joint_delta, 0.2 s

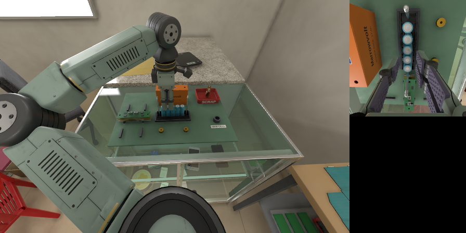R joints -61 106 65 113 66 104 32, 631 7 98, 3 0 -100, -100 0 -3, 31. Torso joints 571. Base. Head -3 47. Camera 236 -4 433, 69 -3 -73, -5 -100 0

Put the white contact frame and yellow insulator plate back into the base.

R503532462452465537518500 E500499
